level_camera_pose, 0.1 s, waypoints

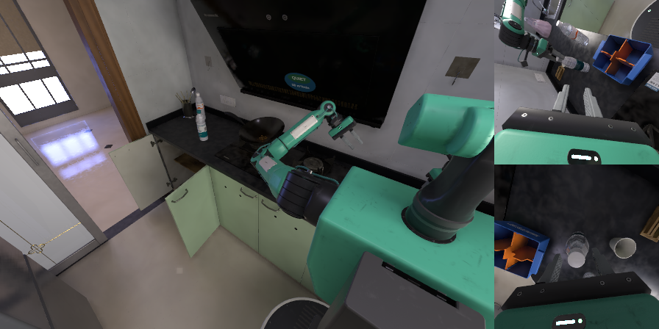R 746 648 597, 1 99 16, 100 0 -8, 60. L 478 531 786, 62 59 -52, -61 78 14, 30. Base. Camera 1687, -2 63 78, 100 3 0
R687662399501599516600500492060 L619633447562559448439578514030 B500500500

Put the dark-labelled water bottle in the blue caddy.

R687662399501599515600500491000 L620633447562559449439578515030 B500499500
